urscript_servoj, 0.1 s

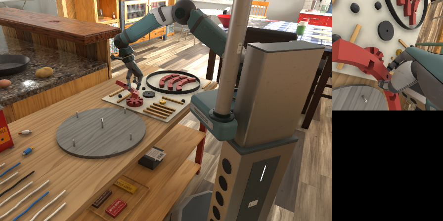R joints -41 49 74 82 110, 433 365 103, -50 32 -81, 12 -90 -43, 11, tips 15 30 124, 15 67 125, 7 45 63. Torso joints 635. Base. Camera -662 643 617, 80 -34 -49, -37 -93 5
servoj([-0.7231, 0.8627, 1.2930, 1.4341, 1.9142])
rq_move(226)
set_thumb([0.015, 0.030, 0.124])
set_index([0.015, 0.067, 0.125])
set_middle([0.007, 0.045, 0.063])
set_torso([0.635])
set_base([0.000, 0.000, 0.0000])

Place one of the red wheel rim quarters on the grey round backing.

servoj([-0.8257, 0.9424, 1.1755, 1.6064, 2.2063])
rq_move(255)
set_thumb([0.017, 0.047, 0.118])
set_index([0.018, 0.049, 0.119])
set_base([0.000, 0.000, -0.0005])
